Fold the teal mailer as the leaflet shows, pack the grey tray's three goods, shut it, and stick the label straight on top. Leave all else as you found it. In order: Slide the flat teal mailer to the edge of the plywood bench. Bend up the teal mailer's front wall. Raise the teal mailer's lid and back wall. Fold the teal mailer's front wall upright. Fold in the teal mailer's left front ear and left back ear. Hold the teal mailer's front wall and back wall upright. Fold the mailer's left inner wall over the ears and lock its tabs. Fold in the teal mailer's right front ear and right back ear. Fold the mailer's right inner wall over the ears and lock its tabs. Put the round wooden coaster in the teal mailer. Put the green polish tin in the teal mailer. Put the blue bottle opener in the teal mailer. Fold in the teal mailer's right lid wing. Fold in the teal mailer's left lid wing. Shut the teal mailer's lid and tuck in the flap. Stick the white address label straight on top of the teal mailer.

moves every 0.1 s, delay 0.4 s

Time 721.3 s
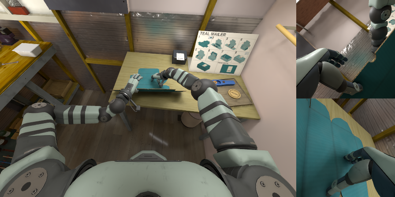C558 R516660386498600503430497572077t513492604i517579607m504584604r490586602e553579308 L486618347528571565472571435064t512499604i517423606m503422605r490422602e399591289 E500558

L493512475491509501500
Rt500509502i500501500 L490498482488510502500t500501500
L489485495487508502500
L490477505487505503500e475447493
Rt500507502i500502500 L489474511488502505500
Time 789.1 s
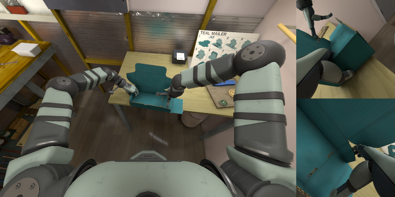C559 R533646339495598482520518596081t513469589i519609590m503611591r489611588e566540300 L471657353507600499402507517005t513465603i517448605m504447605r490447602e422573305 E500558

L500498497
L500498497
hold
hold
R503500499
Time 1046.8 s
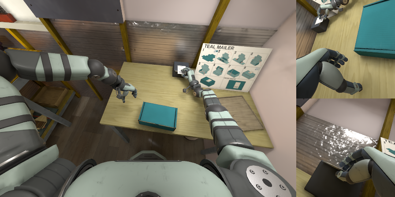C559 R566643397455542579508414551008t513529605i518549606m504551607r490555602e574605293 L472627330488597478425477438062t513498604i517424606m503424605r489423602e412535292 E500558

Rt500506497i499493497m500496498
Rt501510495i499490496m500495498r500499500
Rt501512495i499489496m500494498
hold
Rr500499500e498498503
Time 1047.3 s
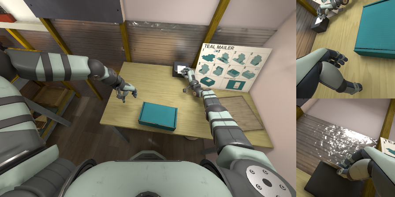C559 R566643397455542579508414551001t513534604i518545606m504551605r490555602e574606293 L472627330488597478425477438062t513498604i517424606m503424605r489423602e412535292 E500558

hold
Rr500499500e497496503
hold
Re497496503
hold
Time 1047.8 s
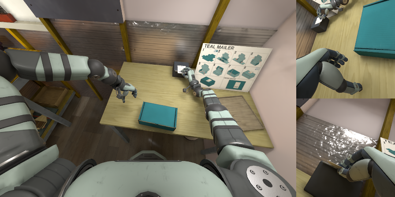C559 R566642398455542579508414550000t513535603i519544606m504550605r490554602e574605294 L472627330488597478425477438062t513498604i517424606m503424605r489423602e412535292 E500558

hold
R499496496 Lt500499500m500501500r500501500
R499491495
R499487494i498489495m500497499r500499500
R498485492499500500500
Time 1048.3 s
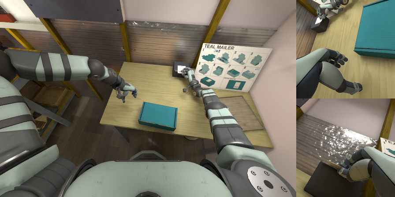C559 R566642397455542579508414550000t513535603i519544606m504550605r490553602e573603295 L472627330488597478425477438062t513498604i517424606m503424605r489423602e412535292 E500558

R497479489495500501500t502509497i499492497m500499500
R496475486491499502500t503506498i499494497r500499500
R495474484490499502500t503508497i499493497
R493478479490499501500t503509497i498492497m500498499r500499500
R485485467t503511496i499491496r500499500
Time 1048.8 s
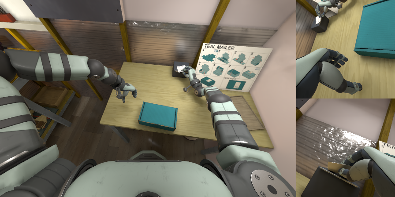C559 R565638395455544578509415553000t512536603i518542605m504548605r490552602e572594299 L472627329488597478425477438061t513497604i517424606m503424605r489424602e411535292 E500558

R481492459500500500500t503510496r500499500
R486497469501501500500t503511496i499490496m500497499r500499500e490498503
R492499482r500499500e503500499
R498508485499501500500t503508497i499491497m500498499e527502495
R498511486t503506498i499492497e552503487
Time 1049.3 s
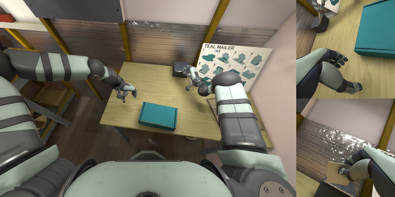C559 R560627382454553571510424564000t512536603i518543605m504548605r490551602e567569306 L472627330488597478425477438061t513497604i517424606m503424605r489424602e412535292 E500558

R494496489502499501500t503507497r500499500e557501481
R492487491503498500500t503510496e538500486
R493492490502499500500t504513495i500493497r500499500e514501494
R492499489t504511496i500494497e505505498
R493500489501500500500t504509497i500496498m500499500e504505498
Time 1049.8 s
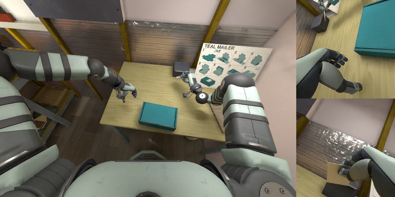C559 R556628373455553572512424563000t512534604i517541605m504547605r490550602e581568301 L472627330488597478425477438061t513497604i517424606m503424605r489424602e411535292 E500558

R492501483r500499500e513509493 L504500499500501500500
R484502467501500500500e532520480 L514501498500503501500
R478499454502501500500t504510497e542531469 L525501497501505501500
R477497450504501500500t504512496i499495498r500499500e536539466 L534501496501507501500
R476498450504500499500t505513495i499494497m500498499e527545464 L535501497501507501500
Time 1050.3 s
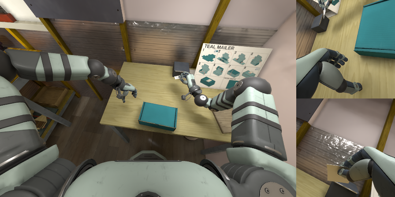C559 R553627368455551573511422562000t512534604i517541605m504548605r490549602e586569299 L472627330488597478425477438061t513497604i517424606m503424605r489424602e412535292 E500558

R475499451503500499500t505514495r500498499e518549462 L528501499501506501500
R474499452503501499500e510551461 L518501499501504500500
R474499452504501499500e502551461 L508501499
R474499451504501500500e495549460
R474500450503501500500e489546459
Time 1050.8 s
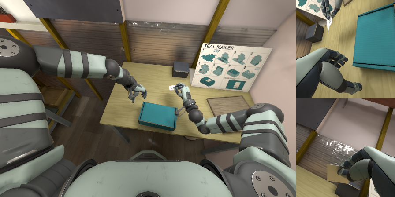C559 R540627344456549576511420559000t512534604i517541605m504547605r490548602e603586283 L487628329484597480419476447061t513497604i517424606m503424605r489424602e423535297 E500558

R476501451502501499500e485542459
R477501454502501499500t505512496i500494498e483536461
R480501461502501500500t505513495e483529463 L499499499
R486501472502501500500t505509497i500496498m500499500r500501501e488518470
R491501483i500495498e493509480
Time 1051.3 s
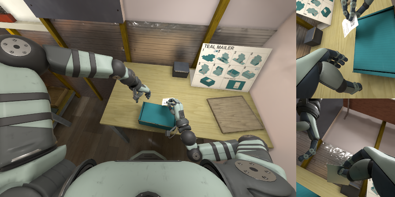C559 R525627315459545579512417554000t512534604i517541605m504547605r490546601e601617257 L491628329484597481418476448061t513497604i517424606m503424605r489424602e427535299 E500558

Re497503491
Rm500499499r500499500
hold
hold
hold
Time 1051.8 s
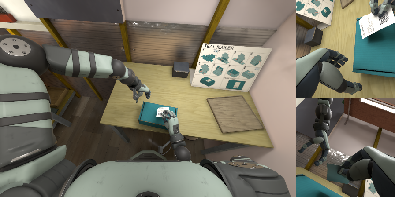C559 R518627303460544581512415552000t512535604i518542605m504548605r490547602e596627244 L491628330484597481418476448061t513497604i517424606m503424605r489424602e427535299 E500558

R500505503502503507500e493507495 L514502492500502500500
R502511507503506513500e484513488 L529506486500503500500
R503514509503508516500e479515485 L540509482500504500500
R503514509503507515500e477515485 L545509480500505500500
R502513506502505510500e483511488 L540509481500504500500
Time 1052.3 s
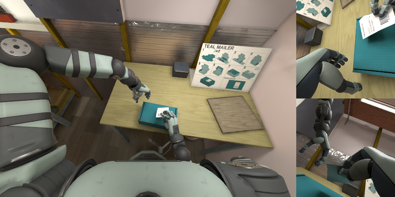C559 R518627303459543581513415551000t512535604i518541605m504548605r490546602e596627243 L491629329484597481418476448061t513497604i517424606m503424605r489424602e427535299 E500558

R500512502500503505500e489506491 L530506485500503500500
R499510499500501502500e493503492 L516503491
R498508497e496502492
R498508496e497502492
R498507496e497501492
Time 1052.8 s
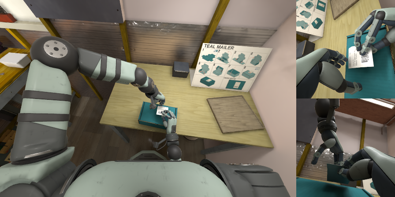C559 R519635308461529587540420544000t512535604i518541605m504548605r490546602e585634235 L513634319482597482414475456061t513497604i517424606m503424605r489424602e446539303 E500558

R499504497
hold
hold
hold
hold
